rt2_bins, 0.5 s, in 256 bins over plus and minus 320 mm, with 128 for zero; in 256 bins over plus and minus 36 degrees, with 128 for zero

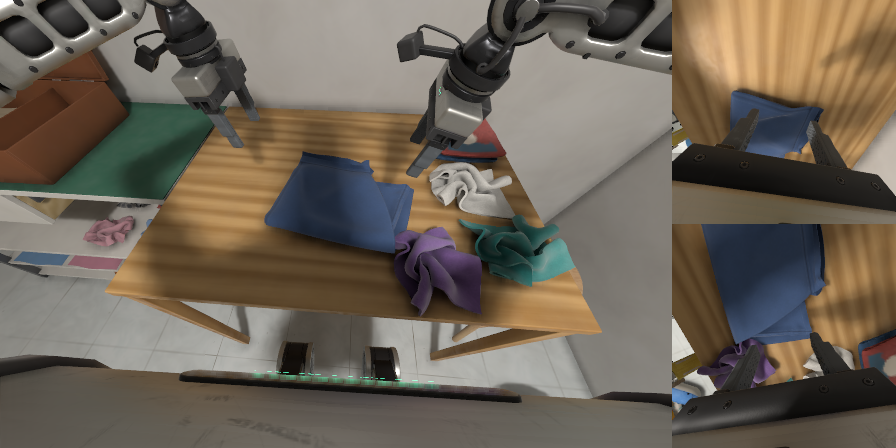R 446 -120 171, 16 20 -97, 98 -18 13, 70. L 505 202 171, 9 -17 -98, 98 -18 12, 68. Base. Head 3 55. Camera 112 4 421, 57 3 -82, 5 -100 0

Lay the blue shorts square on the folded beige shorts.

0 121 125 131 126 131 126 92 123 132 131 130 130 128 91 128 128 128 128 128
